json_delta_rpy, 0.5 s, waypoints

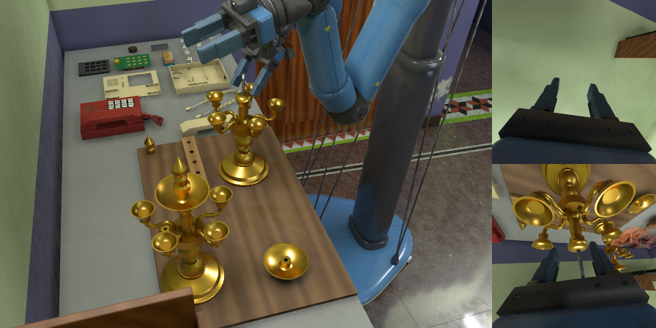R 402 44 288, 57 33 -76, -50 87 0, 59. L 572 354 584, 95 21 -22, -22 98 0, 55. Base. Camera 689 1064 955, -20 -72 -66, -96 27 0

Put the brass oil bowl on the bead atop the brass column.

{"right": {"position": {"x": 33.6, "y": -111.8, "z": -10.4}, "rotation": {"roll": 0.2, "pitch": 0.1, "yaw": -7.4}}, "left": {"position": {"x": -46.1, "y": 19.4, "z": -145.6}, "rotation": {"roll": -2.2, "pitch": 10.2, "yaw": -9.6}, "grip": 0.47}, "base": {"forward": -0.1, "left": 0.0, "turn_left": 0.0}}
